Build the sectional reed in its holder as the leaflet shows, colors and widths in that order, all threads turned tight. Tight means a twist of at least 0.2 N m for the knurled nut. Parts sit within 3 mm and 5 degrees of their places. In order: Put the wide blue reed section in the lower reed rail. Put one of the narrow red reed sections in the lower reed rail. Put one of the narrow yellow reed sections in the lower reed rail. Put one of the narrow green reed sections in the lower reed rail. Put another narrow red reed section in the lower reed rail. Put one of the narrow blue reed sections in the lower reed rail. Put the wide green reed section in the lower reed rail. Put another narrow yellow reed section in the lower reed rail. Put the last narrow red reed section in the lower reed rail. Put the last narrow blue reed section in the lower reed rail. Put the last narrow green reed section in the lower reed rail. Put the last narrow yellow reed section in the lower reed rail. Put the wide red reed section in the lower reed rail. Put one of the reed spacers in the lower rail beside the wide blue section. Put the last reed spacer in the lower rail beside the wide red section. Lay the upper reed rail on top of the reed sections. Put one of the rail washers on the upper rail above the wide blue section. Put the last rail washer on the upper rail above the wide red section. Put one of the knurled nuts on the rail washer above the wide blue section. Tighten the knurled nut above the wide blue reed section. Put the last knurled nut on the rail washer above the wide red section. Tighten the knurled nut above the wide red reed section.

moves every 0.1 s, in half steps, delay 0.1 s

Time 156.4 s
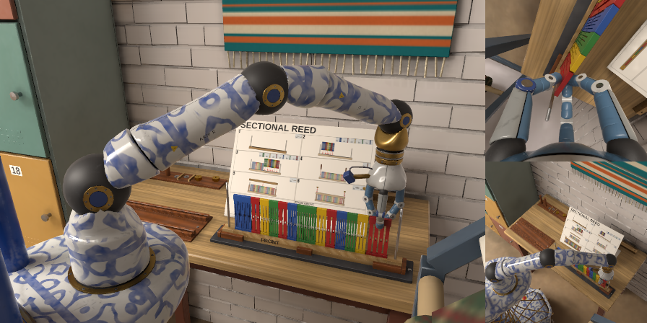C524 R577633466498600496539504592008t500483647i508506645m494506646e508546438

Rt500486500i514507502m483508501
Rt500490500m485507501
Rt500497500
Rt500502500i504502500
Ri502501500
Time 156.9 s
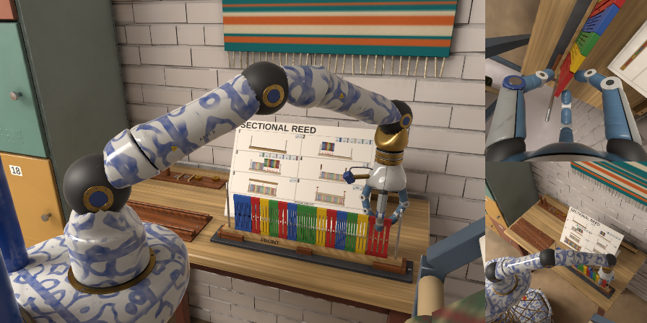C524 R577633466498600496539504592037t500471646i521512646m478513646e508546438

hold
hold
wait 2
R500492500
R500478500
R487466506
